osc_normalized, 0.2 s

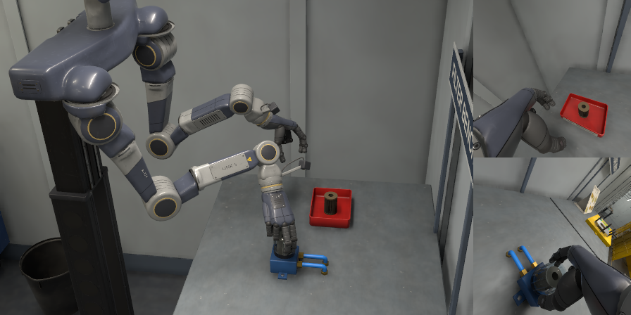R 489 -61 941, -1 0 -100, 44 -90 0, 66, tips 15 6 125, 24 88 126, 6 87 126, -10 41 66, -22 39 60. L 470 230 1036, 28 -23 -93, -63 -78 0, 65, tips 15 -7 125, 24 -86 126, 6 -87 126, -10 -41 65, -22 -39 60. Base. Camera 700 -1375 2014, -21 83 -52, 98 21 -5

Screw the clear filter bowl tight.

[0.000, 0.004, -0.003, 0.003, -0.009, 0.657, -0.38, 0.000, 0.000, 0.000, 0.000, 0.000, 0.000, 0.000, 0.000, 0.000, 0.000, 0.000, 0.000, 0.000, 0.000, 0.000, 0.000, 0.000, 0.000, 0.000, 0.000, 0.000, -0.36, 0.000, 0.000, 0.000, 0.000, 0.000, 0.000, 0.000, 0.000, 0.000, 0.000, 0.000, 0.000, 0.000, 0.000, 0.000, 0.000, 0.000, 0.000]
